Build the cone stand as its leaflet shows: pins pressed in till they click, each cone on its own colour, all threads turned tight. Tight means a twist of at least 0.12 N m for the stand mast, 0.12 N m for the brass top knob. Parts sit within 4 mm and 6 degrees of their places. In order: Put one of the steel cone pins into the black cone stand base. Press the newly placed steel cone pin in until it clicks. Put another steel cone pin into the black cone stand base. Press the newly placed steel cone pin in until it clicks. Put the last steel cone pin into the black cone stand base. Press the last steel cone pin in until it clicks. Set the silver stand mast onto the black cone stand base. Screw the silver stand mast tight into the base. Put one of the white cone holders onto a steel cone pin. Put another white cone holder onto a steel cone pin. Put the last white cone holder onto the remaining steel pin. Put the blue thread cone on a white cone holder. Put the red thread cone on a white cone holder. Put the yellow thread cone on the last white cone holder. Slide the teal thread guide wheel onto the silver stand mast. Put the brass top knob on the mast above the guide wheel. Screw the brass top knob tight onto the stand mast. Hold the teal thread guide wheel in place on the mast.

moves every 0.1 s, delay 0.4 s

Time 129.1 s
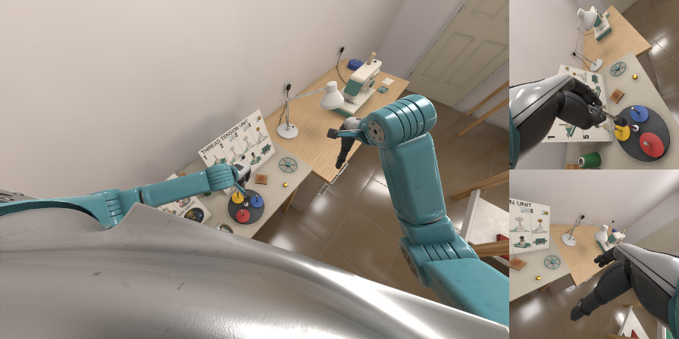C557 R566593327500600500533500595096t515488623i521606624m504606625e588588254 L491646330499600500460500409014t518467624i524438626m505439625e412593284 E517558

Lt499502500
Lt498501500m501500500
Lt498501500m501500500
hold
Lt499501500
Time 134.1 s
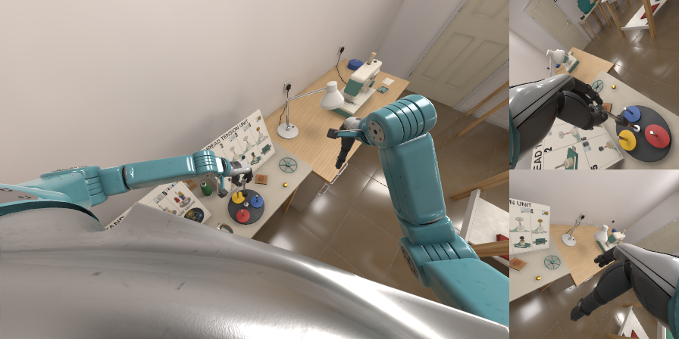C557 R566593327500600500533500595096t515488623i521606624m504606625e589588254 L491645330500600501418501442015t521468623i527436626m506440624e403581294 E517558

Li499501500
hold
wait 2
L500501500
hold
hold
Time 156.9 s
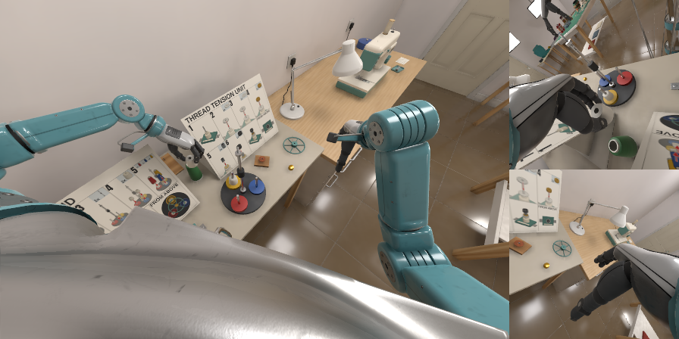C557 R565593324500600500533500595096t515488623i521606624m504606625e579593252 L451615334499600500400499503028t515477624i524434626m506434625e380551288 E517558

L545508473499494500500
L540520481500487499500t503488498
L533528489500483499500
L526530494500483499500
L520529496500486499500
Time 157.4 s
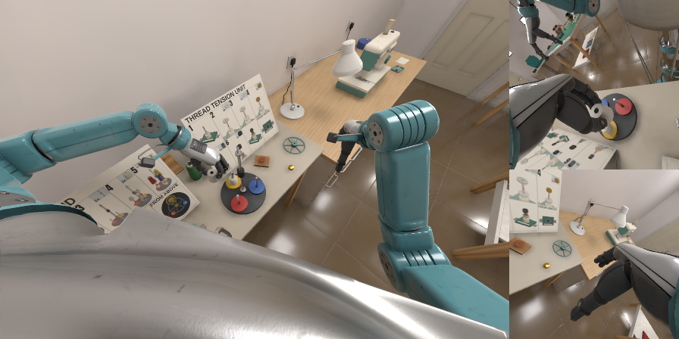C557 R565593324500600500533500595096t515488623i521606624m504606625e579593252 L472612318499600500400499508028t515477624i524434626m506434625e383557291 E517558

L511528498500492500500
L504525499
L500516500500499500500
Lt500487497
L499501500
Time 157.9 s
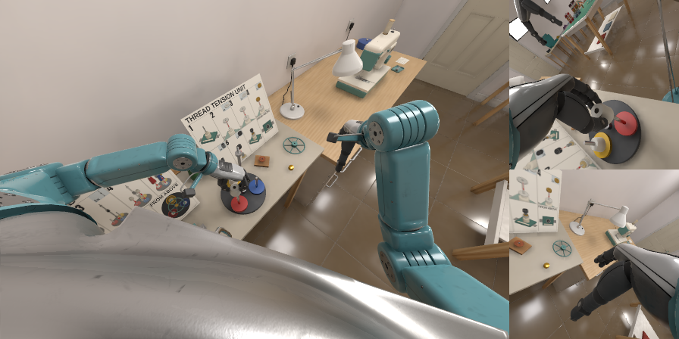C557 R565593324500600500533500595096t515488623i521606624m504606625e579593252 L487627313500600499402500482028t516477625i524434626m506434625e394576289 E517558

hold
hold
L500501500
L501502500
L502503501
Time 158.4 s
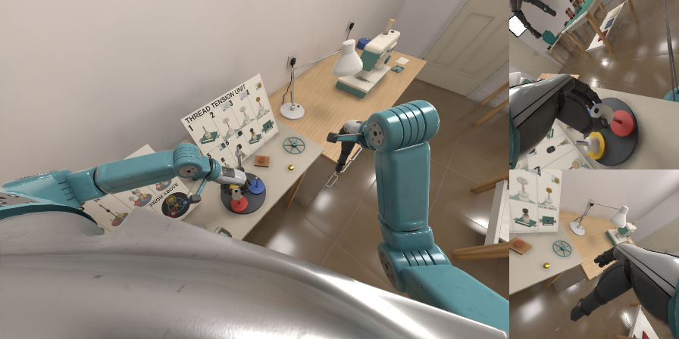C557 R565593324500600500533500595096t515488623i521606624m504606625e579593252 L487632312500600499402500481027t515477624i524434626m506434625e395577288 E517558

L501504501
L500505500
L500506499
L500506500
hold
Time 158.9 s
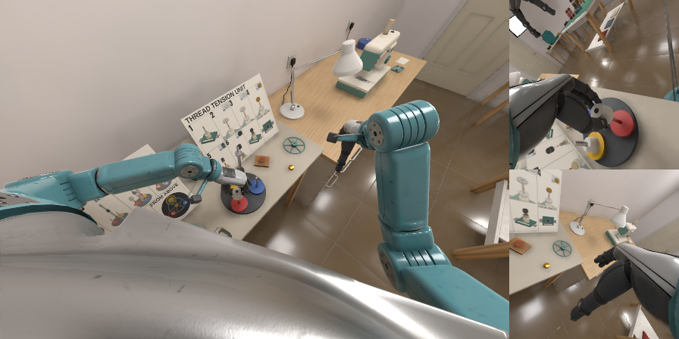C557 R565593324500600500533500595096t515488623i521606624m504606625e579593252 L487633313500600499402500481027t515477624i524434626m506434625e395578288 E517558

L500501500
hold
hold
L500511500
L500524500
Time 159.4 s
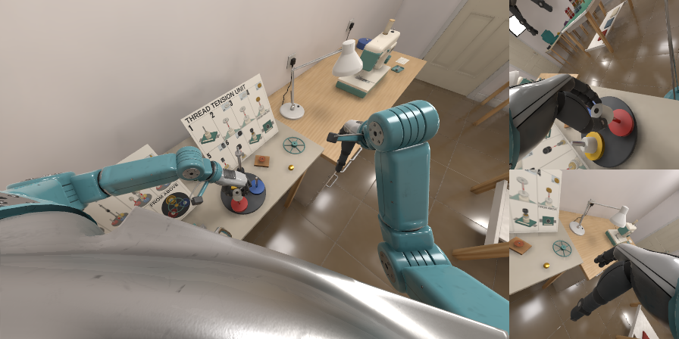C557 R565593324500600500533500595096t515488623i521606624m504606625e579593252 L487635313500600499402500481027t515477624i524434626m506434625e396579287 E517558

L500532500
L500534501
L500528500
L500519500
L500510500
hold
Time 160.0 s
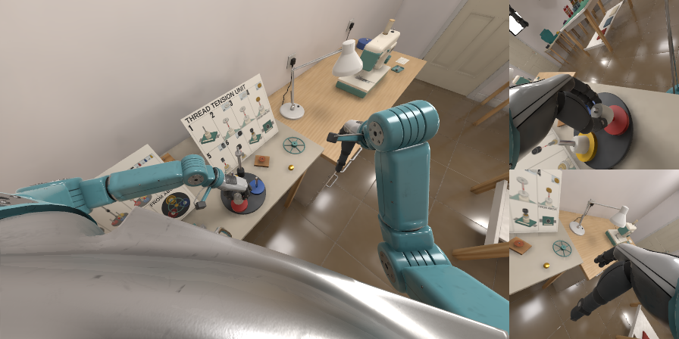C557 R565593324500600500533500595096t515488623i521606624m504606625e579593252 L487645313500600499402500481027t515477624i524434626m506434625e397581286 E517558

hold
L500501500t501491498i499506499m500503499
L500500500t500497500i500502500m500501500
L500499500t500501500i500499500m500499500
L500496500t500501500i500498500m500498500
L500486500t500501500i500498500m500498500
L500473500t500502500i500497500m500497500
L500460500t500505500i500493500m500494500
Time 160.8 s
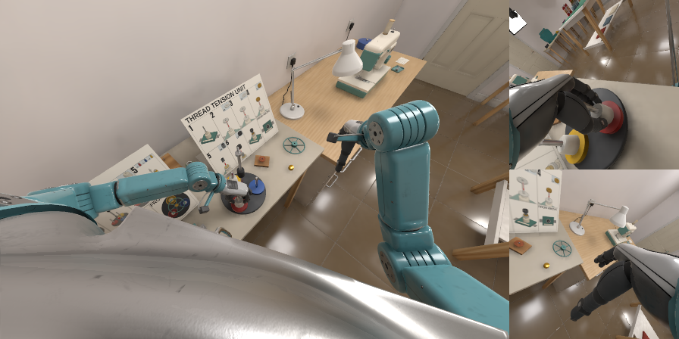C557 R565593324500600500533500595096t515488623i521606624m504606625e579593252 L488652313500600499402500481029t515478625i525434626m506434625e399584284 E517558

L498453501500502501500t500509500i500488499m500489500
L491457501500508502500t500506500i499490499
L484466502499513503500
L479474502499516504500t501500500
L478479502499518504500
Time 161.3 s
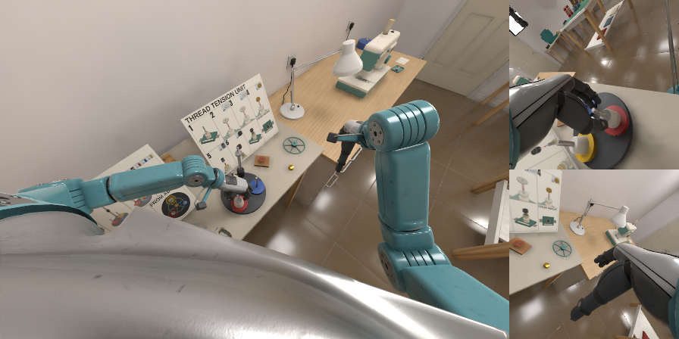C557 R565593324500600500533500595096t515488623i521606624m504606625e579593252 L487641313500600500402500481035t515480625i525430626m506430625e397581286 E517558

L475481504500519504500
L472482507500518504500i500501500
L465484514500514504500
L459487522500509503500
L457492530500503501500
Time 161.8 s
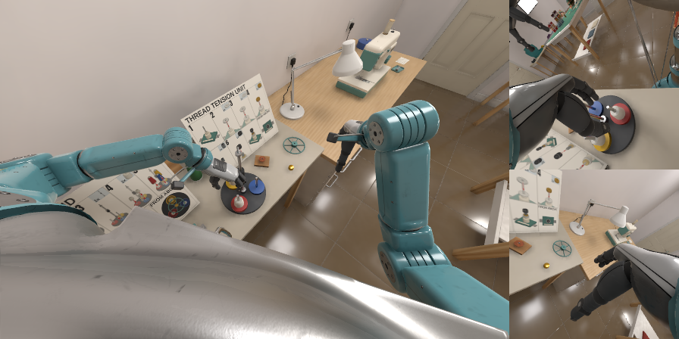C557 R565593324500600500533500595096t515488623i521606624m504606625e579593252 L477623314494600500401494508050t515486625i524420625m506421625e390565293 E517558

L458498534499497499500
L459504536499491498500
L461507537500488498500
L461508538500487497500
L461508538500486497500
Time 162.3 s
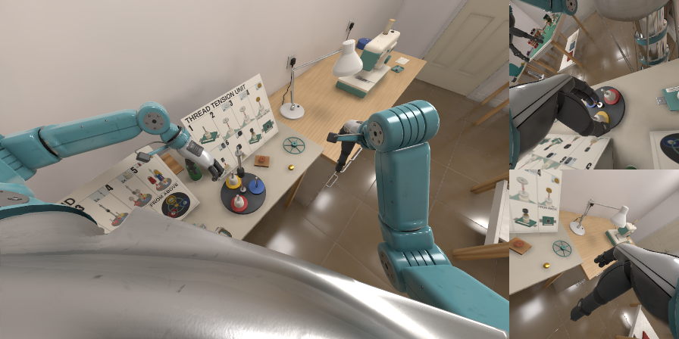C557 R565593324500600500533500595096t515488623i521606624m504606625e579593252 L458616326490600502404490525050t515486625i524421625m506421625e383554292 E517558

L459509535500485497500
L458509531501484498500
L455511525501483498500
L452511519501482498500
L451511512501481499500
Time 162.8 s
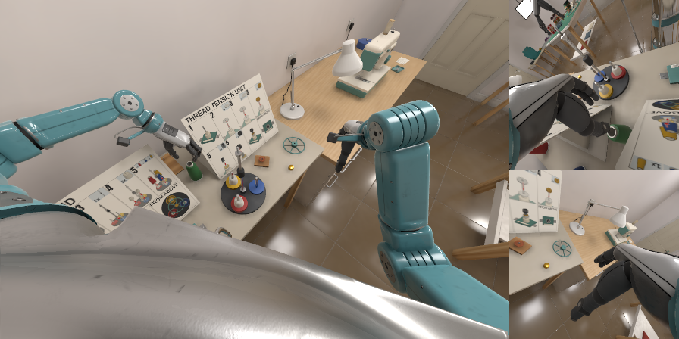C557 R565593324500600500533500595096t515488623i521606624m504606625e579593252 L437619346496600499400496502050t515486625i524421625m506421625e382553290 E517558

L452511506501481499500
L452512498501481500500
L452512491501482500500
L452512485500482500500
L455511482500482501500
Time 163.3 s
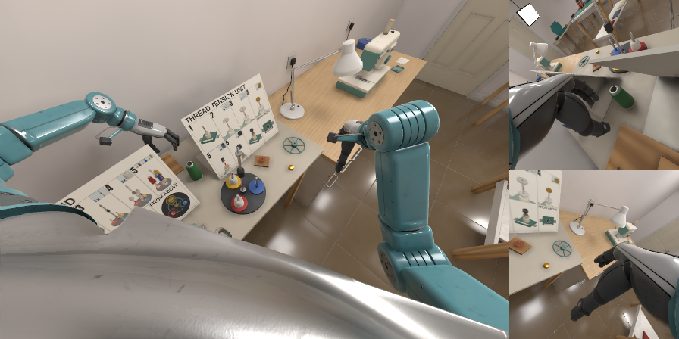C557 R565593324500600500533500595096t515488623i521606624m504606625e579593252 L413625357501600499405501469050t515486625i524421625m506421625e380552287 E517558

L467508485500487501500
L480505490500492501500
L487504493500495500500
L488504493500495500500
L487503492500495500500
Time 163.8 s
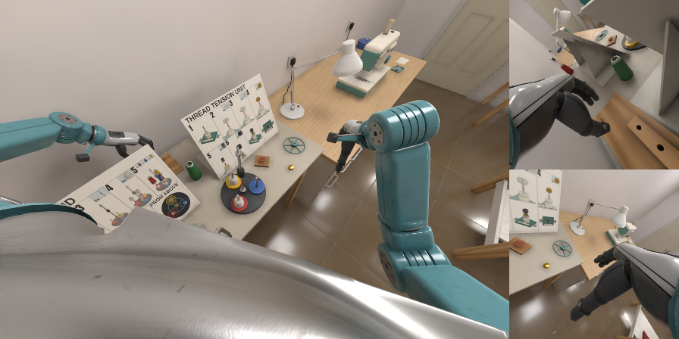C557 R565593324500600500533500595096t515488623i521606624m504606625e579593252 L390631352501600500419501442050t515486625i524421625m506421625e375545282 E517558

L488503492499495500500
L488504493499495500500
L487504492500495500500e497501493
L484504491500494501500e496504489
L481505489500493501500e496505488
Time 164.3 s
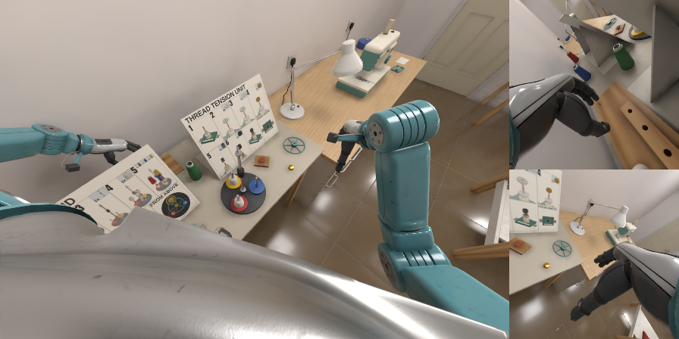C557 R565593324500600500533500595096t515488623i521606624m504606625e579593252 L380633348501600501427501432050t515486625i524421625m506421625e374540281 E517558

L481505489500493500500e497506488
L482504491500493500500e498506488
L478506488500491500500e497512485
L468510482500488500500e498519480
L468516481499488501500e501525480
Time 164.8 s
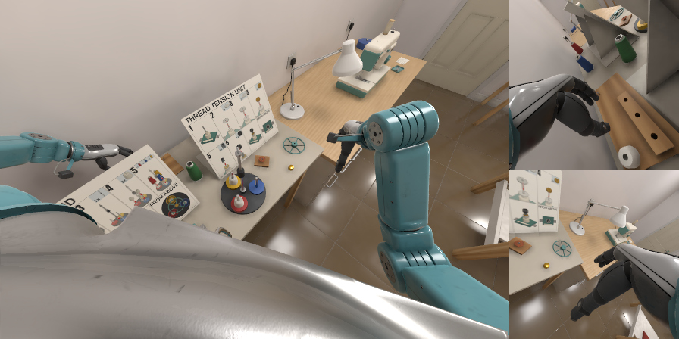C557 R565593324500600500533500595096t515488623i521606624m504606625e579593252 L373635344500600500434500425050t515486625i524421625m506421625e373541278 E517558

L481521489500492501500e504529490
L495524497e508530497
L500524501500500500500e511529503
L501519501e510523505
L500510500e505511503
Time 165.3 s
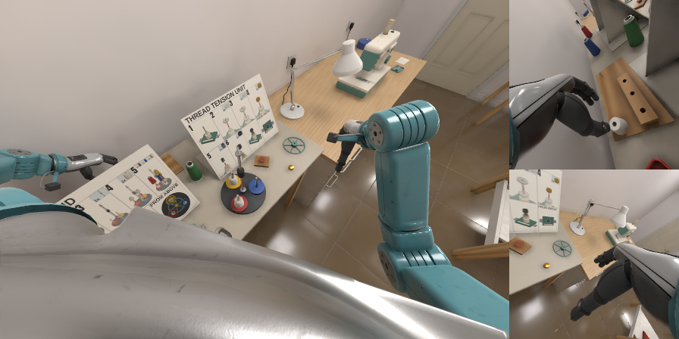C557 R565593324500600500533500595096t515488623i521606624m504606625e579593252 L359640337500600500448500414050t515486625i524421625m506421625e372549269 E517558

Le502503500
L500500500
hold
hold
hold
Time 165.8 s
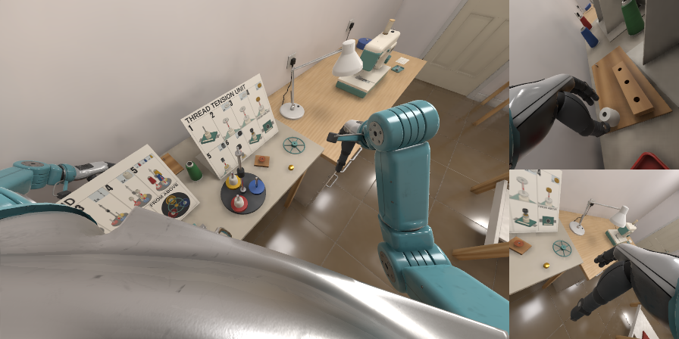C557 R565593324500600500533500595096t515488623i521606624m504606625e579593252 L358650336500600500450500413050t515486625i524421625m506421625e376562269 E517558

L500507500t500495500i500505500m500505500
L501514500
L501517500t500495500m500505500
L500514500t500495500i500504500m500505500
L500508500t500495500i500504500m500505500
